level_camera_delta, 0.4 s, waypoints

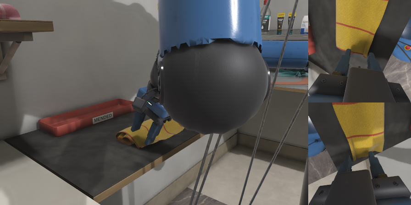R 127 250 791, -33 90 29, -67 -44 59, 45. L -34 249 608, -34 89 29, 68 45 -58, 45. Base. Camera 293, 0 26 97, 100 2 0

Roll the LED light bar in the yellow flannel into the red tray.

R462477515479500476535 L480477534479500475535 B500500500
